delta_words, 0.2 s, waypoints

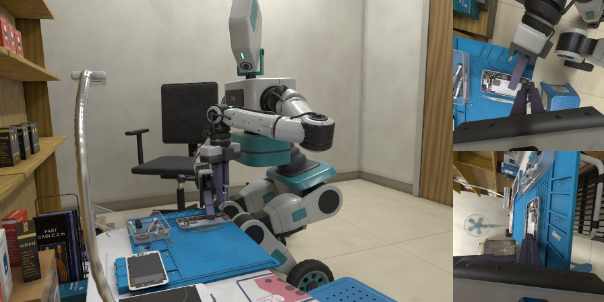R -61 354 998, 14 35 -93, -5 94 34, 0. L -24 308 1032, 0 100 0, 75 0 66, 9. Camera 373, -1 16 99, 100 3 0

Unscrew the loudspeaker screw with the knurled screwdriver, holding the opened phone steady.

R down 2 tipaway 0 L up 2 close 9
